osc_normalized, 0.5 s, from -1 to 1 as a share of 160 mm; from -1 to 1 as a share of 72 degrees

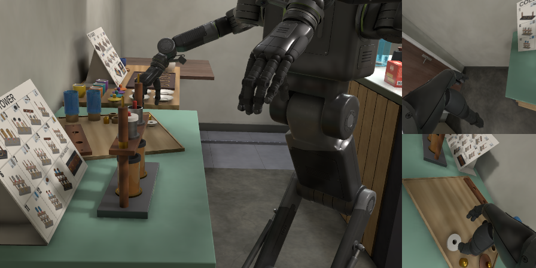R 91 -617 103, 1 0 -100, 100 2 1, 64, tips 15 7 124, 24 86 126, 7 87 125, -10 40 66, -21 39 59. L 509 199 345, 0 0 -100, -100 0 0, 96, tips 15 12 123, 21 -106 124, 4 -106 125, -13 -107 122, -28 -104 102. Base. Camera 1139 633 528, -70 -65 -31, -69 72 4

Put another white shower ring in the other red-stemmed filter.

[-0.123, -0.055, -0.226, 0.000, 0.000, 0.000, -0.34, 0.000, 0.000, 0.000, 0.000, 0.000, 0.000, 0.000, 0.000, 0.000, 0.000, 0.000, 0.000, 0.000, 0.000, 0.000, 0.000, 0.000, 0.000, 0.000, 0.000, 0.000, -1.00, 0.000, 0.000, 0.000, 0.000, 0.000, 0.000, 0.000, 0.000, 0.000, 0.000, 0.000, 0.000, 0.000, 0.000, 0.000, 0.000, 0.000, 0.000]
